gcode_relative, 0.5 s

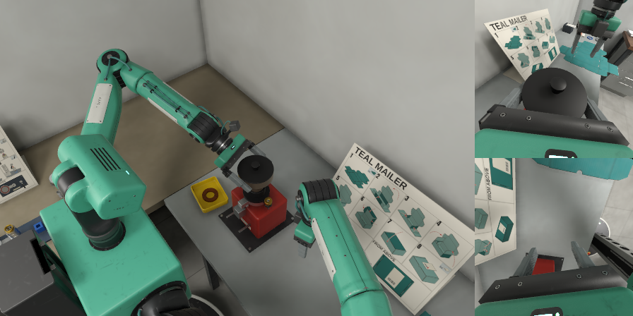R 470 -225 221, 0 0 -100, -94 -33 0, 70. L 488 18 247, 31 -81 -50, -94 -35 0, 103. Base. Camera 62 -536 1142, 36 55 -76, 80 -59 -5

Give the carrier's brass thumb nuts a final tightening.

T2 G91 G1 X0.3 Y0.1 Z-10.5 A0.0 B0.0 C0.0 S98.8
